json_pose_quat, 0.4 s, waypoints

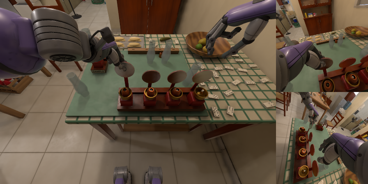R 440 -239 304, 0 0 -100, 58 82 0, 23, tips 15 28 124, 24 66 125, 6 66 126, -10 40 66. L 476 55 216, 5 -43 -90, -100 -7 -2, 0, tips 15 -39 124, 24 -50 126, 6 -52 125, -10 -43 56. Base. Head 0 56. Camera 175 0 481, 57 0 -82, 0 -100 0
{"right": {"position": [0.440, -0.239, 0.304], "rotation": [0.000, -0.302, -0.953, 0.000], "gripper": 0.023, "thumb": [0.015, 0.028, 0.124], "index": [0.024, 0.066, 0.125], "middle": [0.006, 0.066, 0.126], "ring": [-0.010, 0.040, 0.066]}, "left": {"position": [0.476, 0.055, 0.216], "rotation": [0.144, 0.713, -0.665, 0.169], "gripper": 0.000, "thumb": [0.015, -0.039, 0.124], "index": [0.024, -0.050, 0.126], "middle": [0.006, -0.052, 0.125], "ring": [-0.010, -0.043, 0.056]}, "base": [0.000, 0.000, 0.000], "head": [-0.001, 0.970]}

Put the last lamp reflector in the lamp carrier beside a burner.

{"right": {"position": [0.440, -0.240, 0.304], "thumb": [0.015, 0.027, 0.124], "ring": [-0.010, 0.041, 0.066]}, "left": {"position": [0.476, 0.055, 0.207], "thumb": [0.015, -0.052, 0.119], "index": [0.023, -0.046, 0.124], "middle": [0.005, -0.046, 0.122]}, "head": [-0.002, 0.968]}
